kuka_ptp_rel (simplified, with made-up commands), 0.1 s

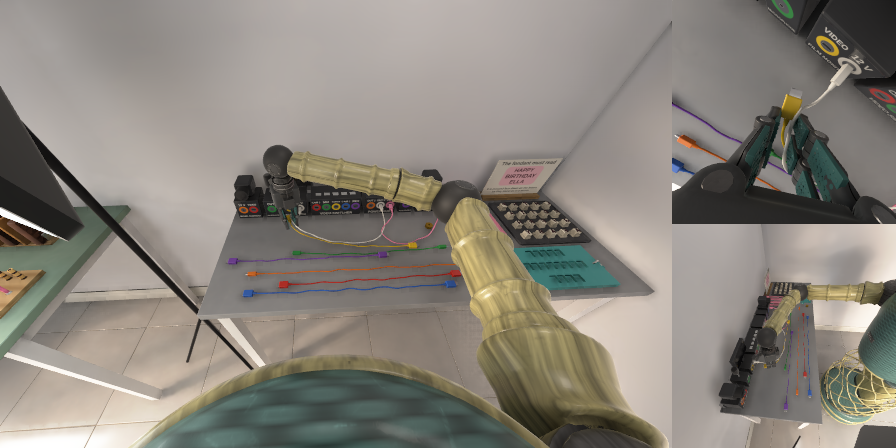R joints 81 16 99 95 -100 -96 57, 716 128 89, 2 1 -100, 35 -94 0, 19. Torso joints 594. Base. Camera 132 -4 645, 71 -3 -71, -5 -100 0

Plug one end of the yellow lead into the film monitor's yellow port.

PTP_REL {A1 -0.12, A2 -0.59, A3 0.01, A4 -1.00, A5 -0.26, A6 -0.13, A7 4.82}
GRIP(9.7)
